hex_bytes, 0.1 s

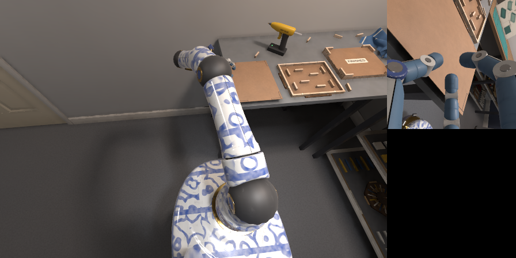R 181 616 676, 92 37 12, 30 -46 -83, 24, tips 0 -20 146, 17 10 147, -17 10 146. Base. Head -6 60. Camera 703, 0 87 50, 100 0 0

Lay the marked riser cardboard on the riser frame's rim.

7DF8077D2800800800D5A800800800800800800800800800800800800800800
